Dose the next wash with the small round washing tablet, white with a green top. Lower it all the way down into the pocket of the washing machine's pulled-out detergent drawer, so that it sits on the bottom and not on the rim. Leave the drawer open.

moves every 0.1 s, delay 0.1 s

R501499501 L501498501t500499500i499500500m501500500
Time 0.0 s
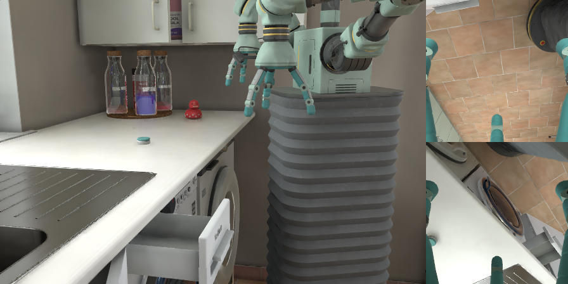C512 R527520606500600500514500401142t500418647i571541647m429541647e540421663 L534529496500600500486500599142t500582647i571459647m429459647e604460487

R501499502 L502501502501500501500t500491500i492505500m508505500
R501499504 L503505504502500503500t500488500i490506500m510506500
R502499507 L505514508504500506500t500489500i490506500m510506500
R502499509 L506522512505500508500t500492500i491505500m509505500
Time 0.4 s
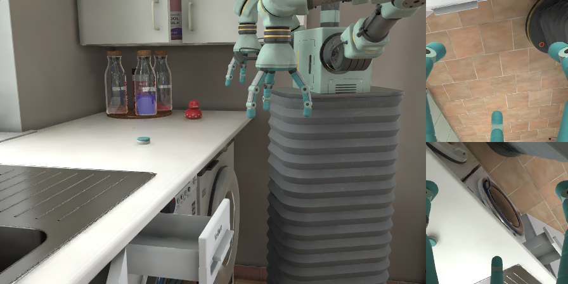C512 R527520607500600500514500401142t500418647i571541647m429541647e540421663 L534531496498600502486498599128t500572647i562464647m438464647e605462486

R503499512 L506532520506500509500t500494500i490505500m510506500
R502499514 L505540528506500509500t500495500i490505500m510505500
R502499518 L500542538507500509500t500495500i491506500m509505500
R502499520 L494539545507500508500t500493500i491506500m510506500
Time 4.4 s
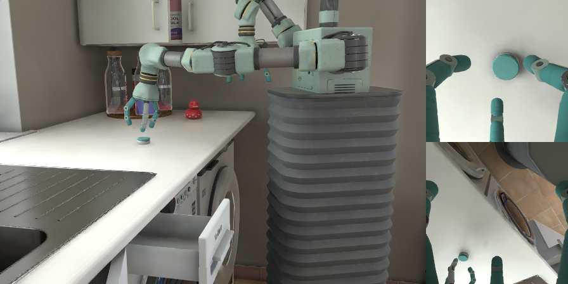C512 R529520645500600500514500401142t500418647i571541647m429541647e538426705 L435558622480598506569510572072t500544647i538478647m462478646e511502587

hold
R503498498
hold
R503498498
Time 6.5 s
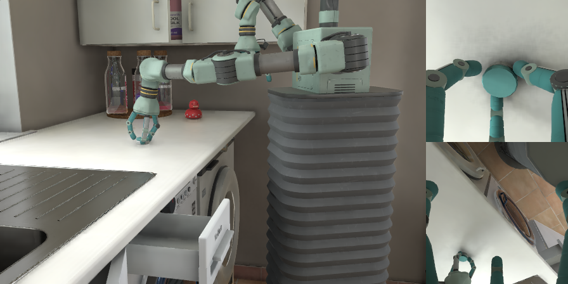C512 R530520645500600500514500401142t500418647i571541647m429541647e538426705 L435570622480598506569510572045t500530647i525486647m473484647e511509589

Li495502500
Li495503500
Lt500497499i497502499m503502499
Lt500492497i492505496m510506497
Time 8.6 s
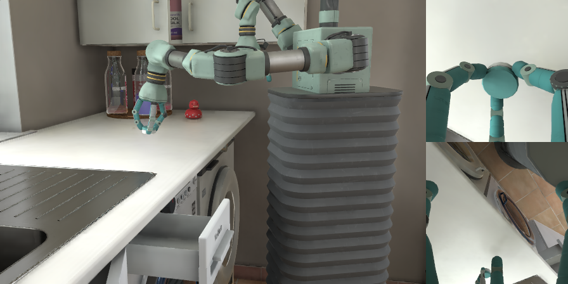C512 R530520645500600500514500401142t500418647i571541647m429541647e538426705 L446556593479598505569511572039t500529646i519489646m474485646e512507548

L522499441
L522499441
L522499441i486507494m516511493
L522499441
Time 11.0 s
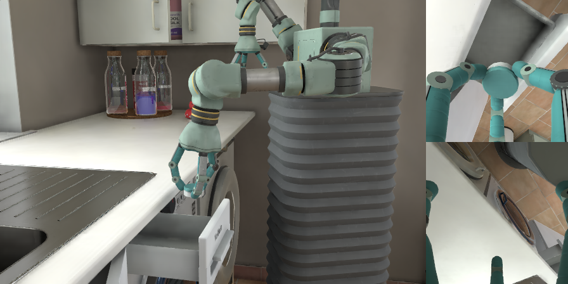C512 R530520644500600500514500401142t500418647i571541647m429541647e538426705 L487571478481598504569510572039t500529646i519489646m473485646e568509485

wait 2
L501498501
hold
L501500501
L501503502
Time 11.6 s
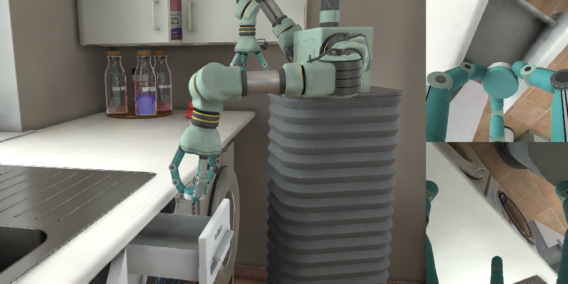C512 R530520644500600500514500401142t500418647i571541647m429541647e538426705 L487572478481598504569510572039t500529646i519489646m473485646e568510485

L501509502
L501517502
L502525502
L503532502e497519505
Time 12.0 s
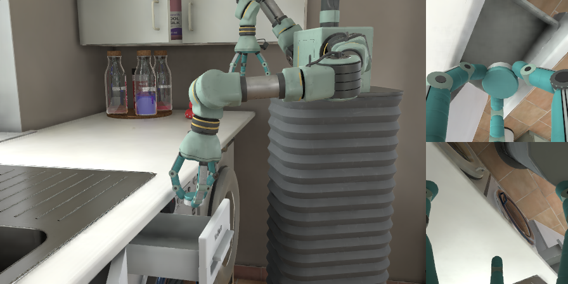C512 R530520644500600500514500401142t500418647i571541647m429541647e538426705 L487577478481598504569510572039t500529646i519489646m473485646e568511486

L503536502
L500538502
L496538502
L492537503
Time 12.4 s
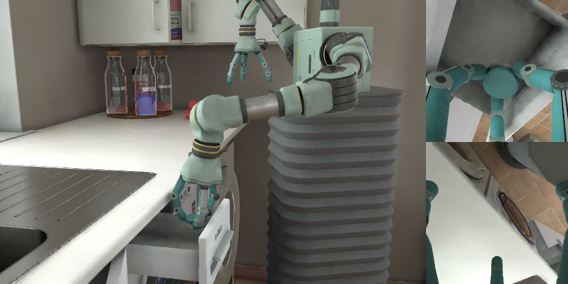C512 R530520644500600500514500401142t500418647i571541647m429541647e538426705 L487591478481598504569510572039t500529646i519489646m473485646e567518487

L491534504
L490530504
L492524504i487507494m517511492
L495518503
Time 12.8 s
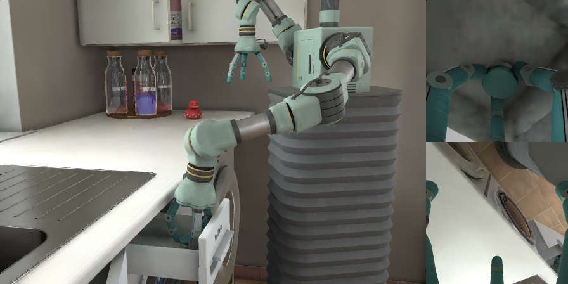C512 R529520644500600500514500401142t500418647i571541647m429541647e538426705 L483604479481598504569510572039t500529646i519489646m473485646e561525492

L497512502
L499507502
L500504502
hold
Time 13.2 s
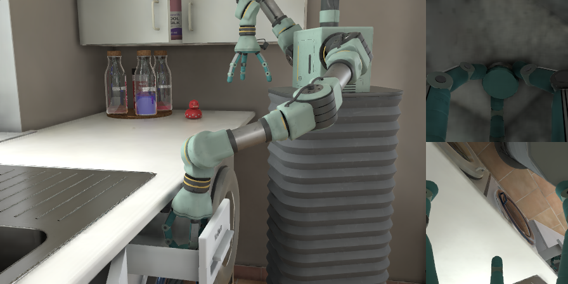C512 R530520644500600500514500401142t500418647i571541647m429541647e538426705 L481609479481598504569510572039t500530646i519489646m474485646e558528495

hold
hold
Lt500493498i493504497m509506497
L501498501t500501500i499500500m500501500
Lt500502500i501499500m499499500
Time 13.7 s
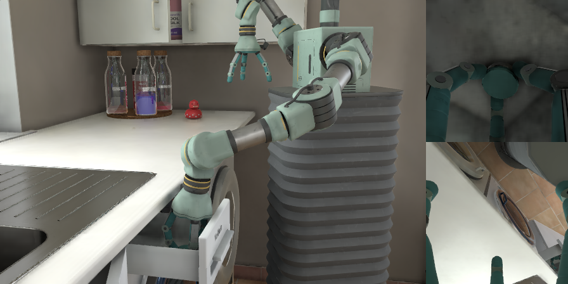C512 R530520644500600500514500401142t500418647i571541647m429541647e538426705 L481609479481598504569510572039t500530646i519488646m474485646e558529495

L501496501t500503500i502499500m498499500
L502494501t500503500i503498500m497498500
L503490501t500504500i508496500m496498500
L505487500t500502500i508495500m498499500
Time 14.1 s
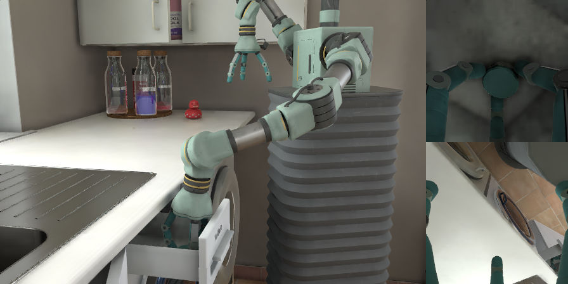C512 R530520644500600500514500401142t500418647i571541647m429541647e538426705 L481608479481598504569510572045t500533646i522487646m471483646e558528495

L507483500t500496500i499501500m504502500
L508482500t500496500m504502500
L509481500t500496500i496503500m504502500
L509481500t500496500m504502500
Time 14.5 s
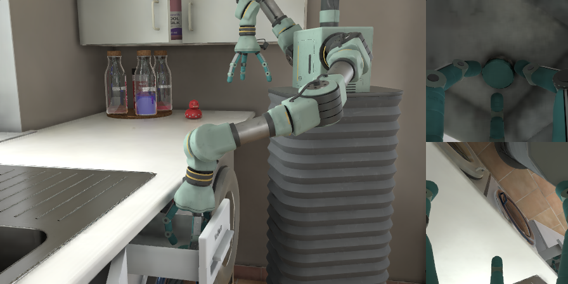C512 R530520644500600500514500401142t500418647i571541647m429541647e538426705 L483604479481598504569511572046t500532646i525485646m472484646e561526492

L509480499t500496500m504502500
L508476500t500500501i499501500m501501500
L508472499t500497499i494504498m505503498
L506466500t500498500i499500500m502501500
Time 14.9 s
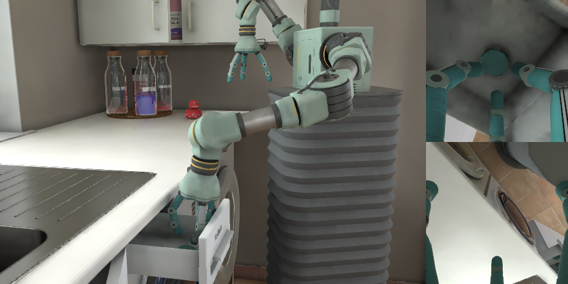C512 R530520644500600500514500401142t500418647i571541647m429541647e538426705 L486597478481598504569511572040t500528646i523487646m475486646e565522489

L505462500t500495498i495502498m505503498
L502459501t500500501i503498501m499500501
L500458502t500501501
L498458502
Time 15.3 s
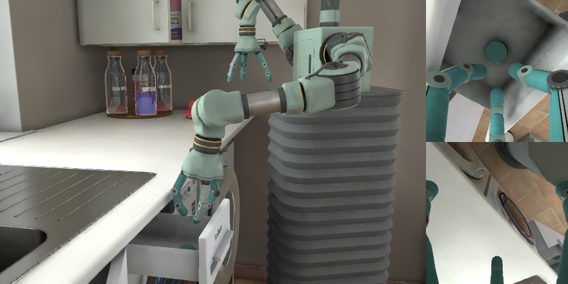C512 R530520644500600500514500401142t500418647i571541647m429541647e538426705 L487584478481598504569511572032t500525646i519489645m479488645e568516486

L498458502t500505500i505497501m496497501
L499462502t500509500i508495500m492495500
L499467502
L500475502
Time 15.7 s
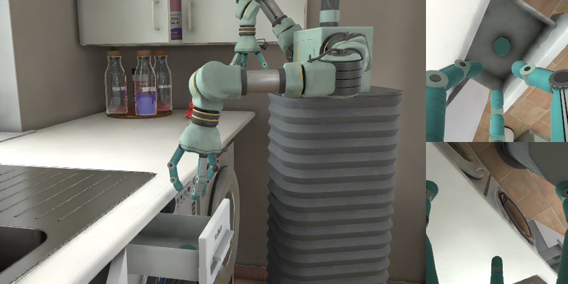C512 R530520644500600500514500401142t500418647i571541647m429541647e538426705 L487570478481598504569511572045t500531647i526485647m474485647e568509485

L500483501i502499500
L501490501
hold
L501497502
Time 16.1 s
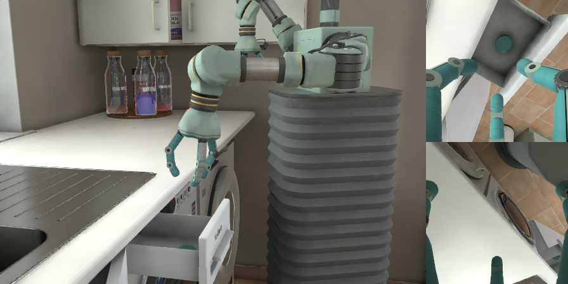C512 R530520644500600500514500401142t500418647i571541647m429541647e538426705 L486563478481598504569510572055t500535647i530482646m469482646e568507485

hold
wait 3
L502497502
hold
L502497502
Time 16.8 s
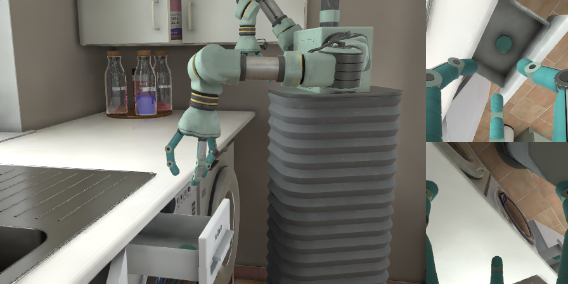C512 R530520644500600500514500401142t500418647i571541647m429541647e538426705 L486563478481598504569510572055t500535647i530482646m469482646e568506485

hold
hold
hold
hold
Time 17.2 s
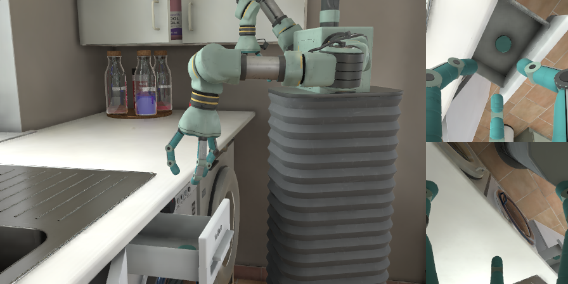C512 R530520644500600500514500401142t500418647i571541647m429541647e538426705 L486563478481598504569510572055t500535647i530482646m469482646e568506485

hold
hold
hold
hold
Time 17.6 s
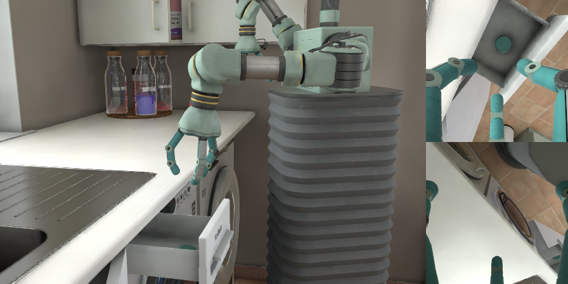C512 R530520644500600500514500401142t500418647i571541647m429541647e538426705 L486563478481598504569510572055t500535647i530482646m469482646e568506485

done
